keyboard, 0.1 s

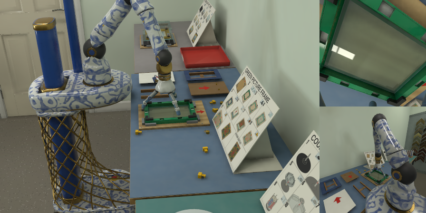R -5 855 1684, 0 100 0, 100 0 5, 142, tips 0 -105 131, 91 53 132, -90 52 133. Base. Camera 901, -2 45 89, 100 4 0

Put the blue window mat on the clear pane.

> d6 r4 w14
